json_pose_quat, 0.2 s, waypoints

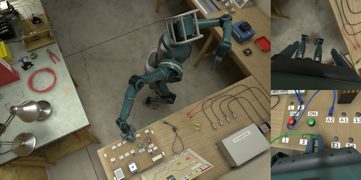R -43 -753 54, 51 -26 -82, -47 -88 -2, 11. L 352 -15 249, 0 0 -100, 0 -100 0, 110. Base. Camera 37 -969 1532, -13 37 -92, 94 34 1
{"right": {"position": [-0.043, -0.753, 0.054], "rotation": [0.065, 0.925, -0.232, 0.293], "gripper": 0.011}, "left": {"position": [0.352, -0.015, 0.249], "rotation": [0.000, -1.000, 0.000, 0.000], "gripper": 0.110}, "base": [0.000, 0.000, 0.000]}

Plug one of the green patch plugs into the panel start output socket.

{"right": {"rotation": [0.066, 0.925, -0.233, 0.292], "gripper": 0.000}, "left": {"position": [0.352, -0.014, 0.249]}}
